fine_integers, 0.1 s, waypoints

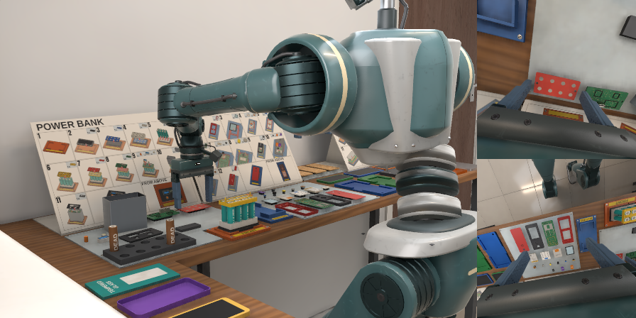R 347 -140 217, 0 0 -100, 0 100 0, 110. L 572 98 28, 0 0 -100, 0 100 0, 94. Base. Camera -625 949 402, 75 -64 -17, -65 -76 -2
34691,-14025,21657,3,-31414,-3,11000,57226,9786,2808,-56,-31393,18,9433,0,0,0

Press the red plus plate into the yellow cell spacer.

34627,-13989,21667,3,-31416,-4,11000,57216,9779,2175,-57,-31457,45,9433,-42,-96,-5
